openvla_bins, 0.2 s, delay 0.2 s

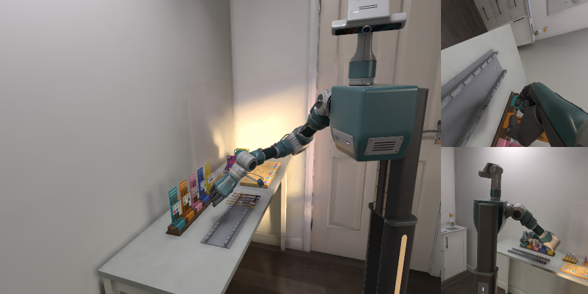R -19 240 1157, -49 73 47, -44 26 -86, 9, tips 17 30 107, 18 64 108, 6 43 74, -10 40 66, -22 39 59. Base. Camera 625, -5 -96 -26

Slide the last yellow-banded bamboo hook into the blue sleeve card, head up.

153 133 162 132 144 88 25 128 128 128 128 128 128 128 128 128 128 128 128 128 128 128 128 128 128
